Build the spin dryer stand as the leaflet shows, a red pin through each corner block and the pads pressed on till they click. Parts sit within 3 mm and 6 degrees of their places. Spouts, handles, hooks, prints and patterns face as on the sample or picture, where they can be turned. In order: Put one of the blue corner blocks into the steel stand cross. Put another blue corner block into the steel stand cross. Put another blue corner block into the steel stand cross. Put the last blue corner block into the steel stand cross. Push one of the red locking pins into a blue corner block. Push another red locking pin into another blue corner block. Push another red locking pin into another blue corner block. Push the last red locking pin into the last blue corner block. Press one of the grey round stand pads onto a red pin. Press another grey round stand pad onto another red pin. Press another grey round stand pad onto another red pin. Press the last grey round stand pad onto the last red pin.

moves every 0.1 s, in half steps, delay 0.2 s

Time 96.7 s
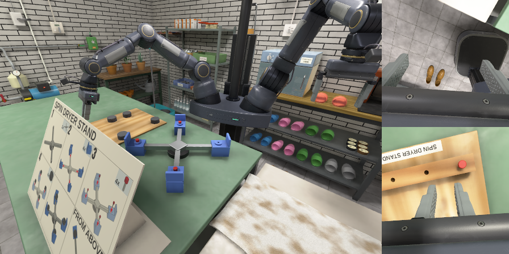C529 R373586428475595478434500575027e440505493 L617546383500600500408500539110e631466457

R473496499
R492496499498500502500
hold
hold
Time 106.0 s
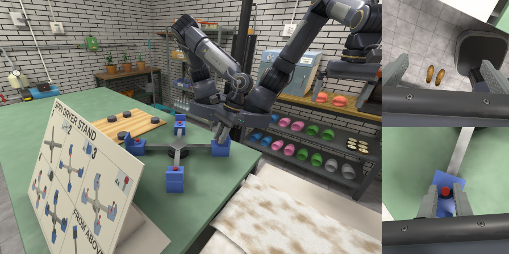C529 R527590392471595486457501590024e493495445 L618546383500600500408500539110e631467457

hold
R495476505
R486458511500500498537
R452462525501500496500
R418482541503500493500e428476551
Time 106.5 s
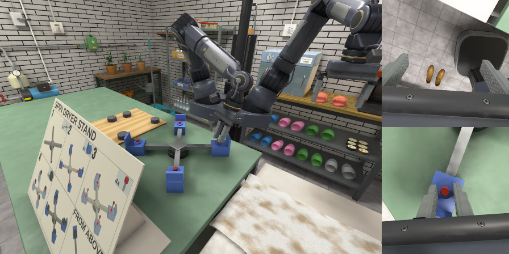C529 R526586392471595486457501590024e492493447 L618546383500600500408500539110e631467457

R396498553503500493500e417480561
R388506556503500493500
R386508558505500493500
R384506559505500493500
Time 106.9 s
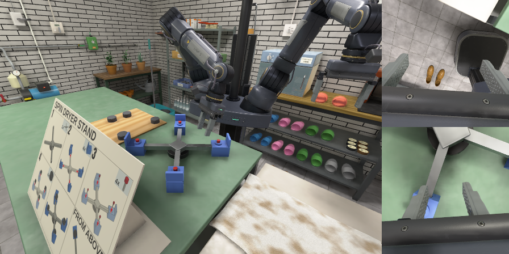C529 R507585402476596487457501590061e477488459 L617546383500600500408500539110e631467457

R386506556505500493500
R384508557503500493500e445492581
R384508559503500493500
R384506559503500493500
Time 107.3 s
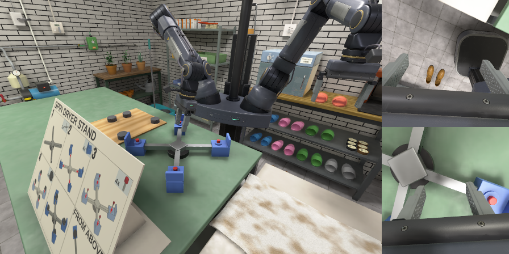C529 R483587413481598490457501590061e465484476 L618546383500600500408500539110e631467457

R386506556505500493500
R388506556505500493500
R386506556503500493500e474506559
R388506556503500493500e473510555
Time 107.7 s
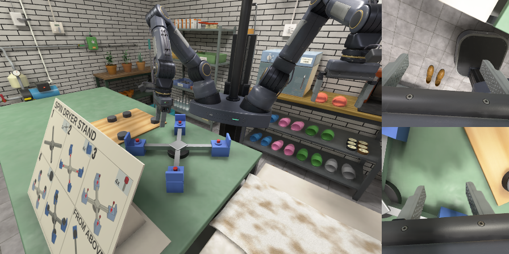C529 R459588425486599493457500590061e459483491 L617546383500600500408500539110e631467457

R384508559505500493500e474514549
R388506556505500493500e477518541
R386506556503500493500e474522537
R384506557503500493500e471526531
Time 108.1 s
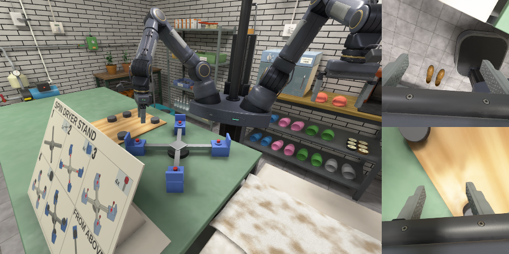C529 R436590436492600495457501590061e453486502 L617546383500600500408500539110e631467457

R384508559503500493500e470532526
R390506556503500495500e469536522
R396506553503500495500
R409504546503500495500
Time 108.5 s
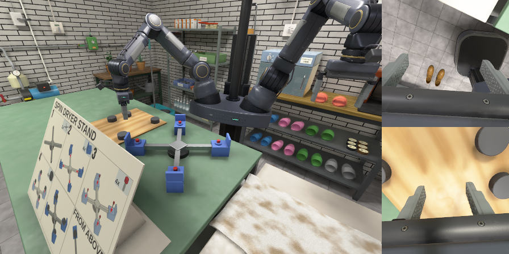C529 R412591448497600497458501591061e447492508 L617546383500600500408500539110e631467457

R429504537503500495500
R455502524
R478500514
hold
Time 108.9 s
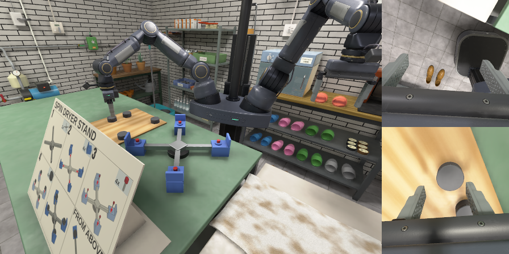C529 R397593455501600499458501591061e442499509 L617546383500600500408500539110e631467457

hold
R502498500
hold
hold
R504498499
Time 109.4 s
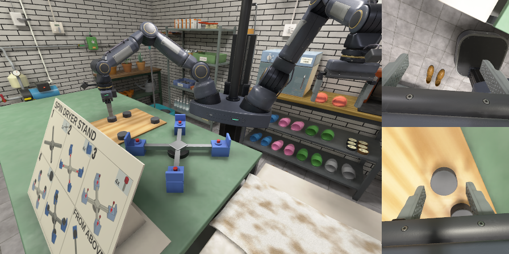C529 R396592456500600499458501591061e442499509 L617546383500600500408500539110e631467457

R504498497
hold
hold
R502498502
hold
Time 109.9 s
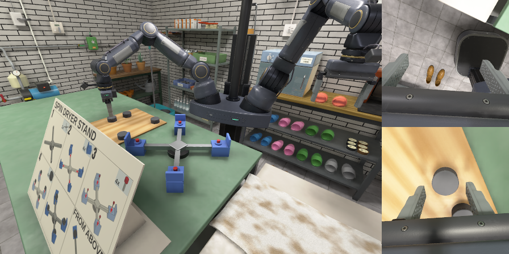C529 R396592456500600499458501591061e442499509 L617546383500600500408500539110e631467457

R502510502
R502530502
R502542502502498500500
R500540500
R500528500
hold
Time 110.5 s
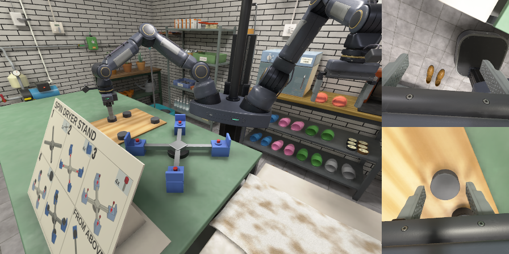C529 R396599456500600500457500590061e440503508 L617546383500600500408500539110e631467457

hold
hold
R502498502500500500460
R502498502500500500460
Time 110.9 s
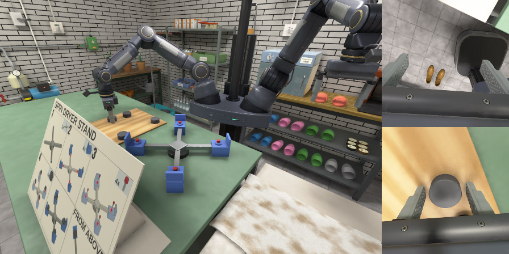C529 R396602456500600500457500590061e440503507 L617546383500600500408500539110e631467457

R502498502500500500460
hold
R500498500500500500460
R500498500498500500460
R502498500498500500490
R502498502500500500490
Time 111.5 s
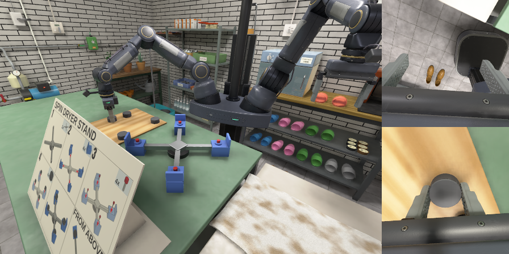C529 R396601456500600500457500590044e440503507 L617546383500600500408500539110e631467457

R502498502500500500490
hold
hold
hold
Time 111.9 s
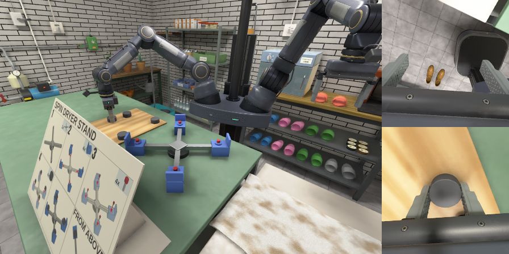C529 R396601456500600500457500590044e440503508 L617546383500600500408500539110e631467457

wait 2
R504478497e503494506
R508456490500500502500e511482504
R531448466499500504500
R554456440499500504500
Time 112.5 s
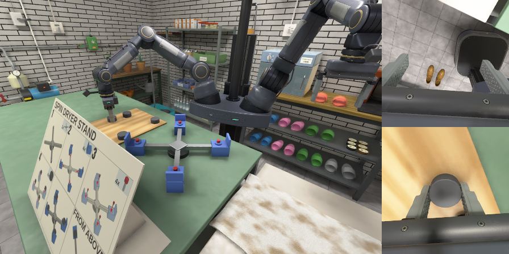C529 R396599455500600500457500590044e441502508 L617546383500600500408500539110e631467457

R571462419499500504500
R578466409497500505500
R577470407497500505500e517484456
R579470407497500505500e514490455
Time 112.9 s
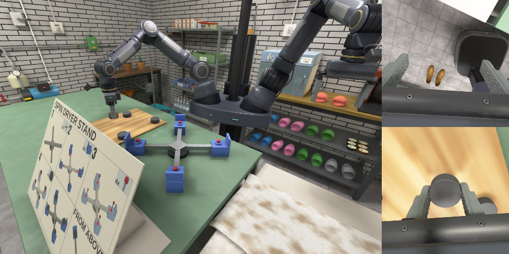C529 R407590442497600499457500590044e445495502 L617546383500600500408500539110e631467457

R581470407497500505500e515494449
R581470409497500505500e517496444
R580470409497500505500
R579468405497500505500
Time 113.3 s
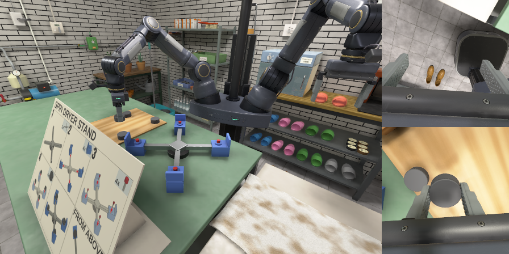C529 R423585423493600497457500590044e449494492 L617546383500600500408500539110e631467457

R577470407497500505500
R576476412497500505500
R569494421497500505500
R558518435497500505500e514526441
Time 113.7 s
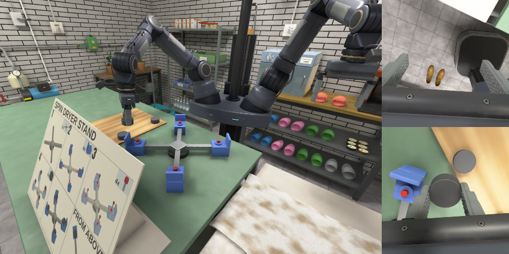C529 R439579403490599495457500590044e454494478 L617546383500600500408500539110e631467457

R532534462
R515538483
R502522498498500500500
hold
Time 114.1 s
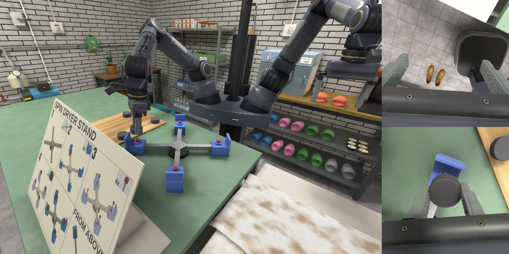C529 R449583391487599494457500590044e456499469 L617546383500600500408500539110e631467457

hold
hold
R500500502
R501500504
R501502504
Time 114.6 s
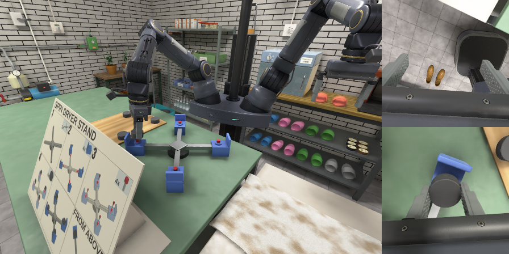C529 R449585391487599493457501590044e456499469 L617546383500600500408500539110e631467457

hold
hold
hold
R501508504500500502500
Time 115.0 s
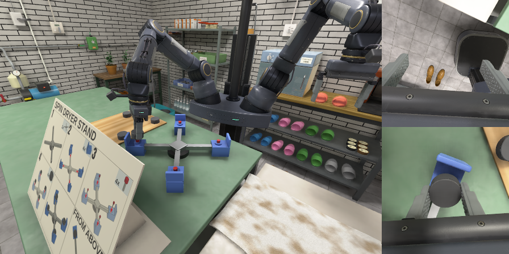C529 R449585391487599493457500590044e455499469 L617546383500600500408500539110e631467457

R503518504
R503522504
R503516504
R500512502
R500508502
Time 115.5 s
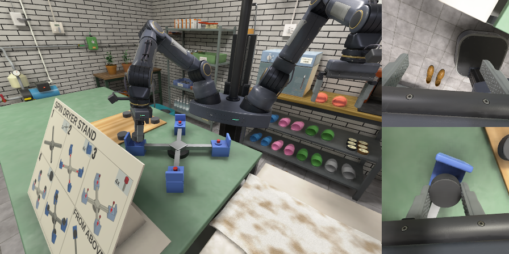C529 R450589392486599494457500590044e455500468 L617546383500600500408500539110e631467457

R496504499
R494502499500500498500
R494502499503500491500
R498502500507500483500
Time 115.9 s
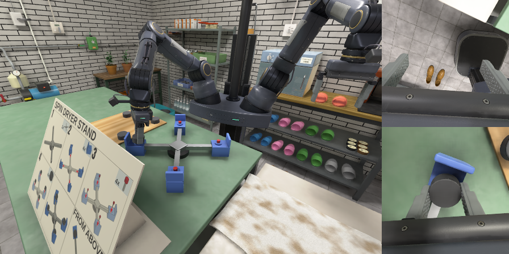C529 R449591391486599494457500590044e455501467 L617546383500600500408500539110e631467457

R500504502509500480500
R500506502507500484500
R503514504505500491500
R503524504
